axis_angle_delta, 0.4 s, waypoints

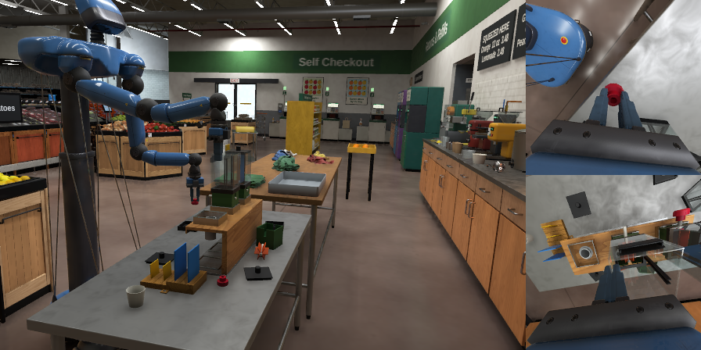R 743 -223 413, 0 0 -100, 0 100 0, 2. L 417 269 98, -1 0 -100, 86 51 0, 22. Base. Camera 1318 -1727 634, -24 95 -18, 97 25 3

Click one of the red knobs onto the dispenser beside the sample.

right position: 0.0 0.0 -1.0; rotation: 0.04 0.99 0.11 0.1; gripper: 1.7
left position: 0.0 0.0 0.0; gripper: 0.1
base: 0.0 0.0 0.0
